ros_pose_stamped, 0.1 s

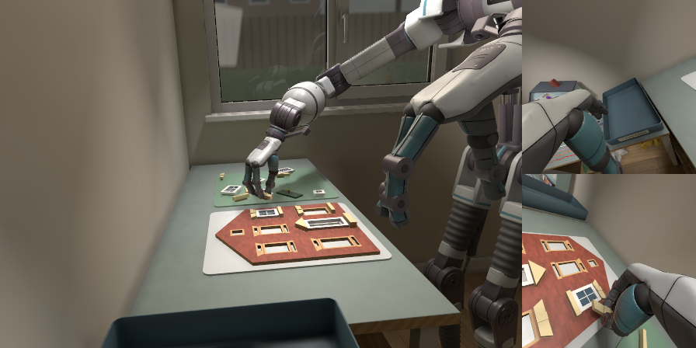R 662 -238 72, 1 1 -100, 95 32 1, 11, tips 22 42 153, 29 72 155, 6 74 154. L 673 483 282, 0 0 -100, -100 0 0, 119, tips 21 13 152, 30 -130 154, 6 -130 154. Base. Camera 977 780 418, -28 -92 -26, -95 30 -5
right_pose: {position: {x: 0.6617, y: -0.2384, z: 0.0716}, orientation: {x: 0.583, y: 0.812, z: 0.004, w: 0.001}}
right_gripper: {position: 0.0108}
right_thumb: {thumb_x: 0.0216, thumb_y: 0.0419, thumb_z: 0.1529}
right_index: {index_x: 0.0294, index_y: 0.0725, index_z: 0.1550}
right_middle: {middle_x: 0.0064, middle_y: 0.0738, middle_z: 0.1542}
left_pose: {position: {x: 0.6725, y: 0.4832, z: 0.2818}, orientation: {x: -0.708, y: 0.707, z: 0.001, w: 0.000}}
left_gripper: {position: 0.1190}
left_thumb: {thumb_x: 0.0214, thumb_y: 0.0135, thumb_z: 0.1519}
left_index: {index_x: 0.0300, index_y: -0.1296, index_z: 0.1536}
left_middle: {middle_x: 0.0058, middle_y: -0.1301, middle_z: 0.1545}
base: {forward: 0.0000, left: 0.0000, turn_left: 0.000}

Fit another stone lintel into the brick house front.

right_pose: {position: {x: 0.6839, y: -0.1901, z: 0.0706}, orientation: {x: 0.652, y: 0.758, z: 0.005, w: 0.010}}
right_gripper: {position: 0.0000}
right_thumb: {thumb_x: 0.0236, thumb_y: 0.0587, thumb_z: 0.1477}
right_index: {index_x: 0.0296, index_y: 0.0608, index_z: 0.1512}
right_middle: {middle_x: 0.0057, middle_y: 0.0700, middle_z: 0.1527}
left_pose: {position: {x: 0.6726, y: 0.4833, z: 0.2819}, orientation: {x: -0.707, y: 0.707, z: 0.000, w: 0.000}}
base: {forward: 0.0000, left: -0.0001, turn_left: 0.000}
